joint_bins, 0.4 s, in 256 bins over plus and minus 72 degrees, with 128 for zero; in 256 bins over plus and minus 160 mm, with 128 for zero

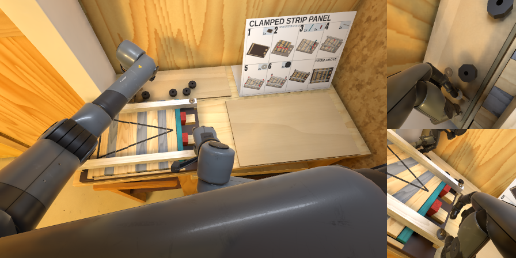R joints -4 40 -67 136 -25 -89 78, 322 -78 105, 0 1 -100, 99 -13 0, 19, tips 17 22 108, 26 71 109, 6 43 74, -13 40 66. L joints 48 10 -44 48 19 -78 10, 646 149 41, -32 52 -79, -83 24 50, 3, tips 17 -32 123, 25 -60 124, 6 -44 75, -13 -41 67. Torso joints 834. Base. Head -12 63. Camera 111 -13 679, 44 -9 -89, -21 -98 0

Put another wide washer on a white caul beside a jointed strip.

128 128 128 128 128 128 128 51 128 128 128 128 128 128 128 128 128 128 128 128 144 118 125 96 136 143 124 14 128 128 128 129 127 128 128 128 128 128 128 128 128 128 128 128 128 128
